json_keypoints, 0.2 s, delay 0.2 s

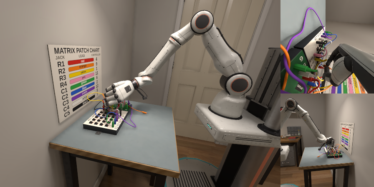R 760 -13 81, 84 -10 -53, 16 99 6, 0, tips 24 52 155, 26 76 158, 9 64 89, -14 61 79, -31 60 72. Base. Camera 557 677 413, 0 -94 -34, -100 -3 9
{"arm": {"points": [659.3, -1.5, 144.0, 758.9, -23.3, 79.9, 762.0, -3.6, 81.2], "thumb": [24.4, 52.3, 155.2], "index": [26.2, 76.0, 157.7], "middle": [9.0, 64.0, 88.6], "ring": [-14.4, 61.4, 79.2], "little": [-31.3, 59.5, 71.8]}, "base": [0.0, 0.0, 0.000]}

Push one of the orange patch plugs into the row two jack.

{"arm": {"points": [655.1, -2.3, 122.1, 759.5, -25.3, 66.7, 762.6, -5.3, 68.1], "thumb": [28.8, 74.5, 142.3], "index": [31.0, 55.5, 143.8], "middle": [9.0, 64.5, 88.6], "ring": [-14.3, 61.9, 78.1], "little": [-30.4, 59.1, 72.3]}}
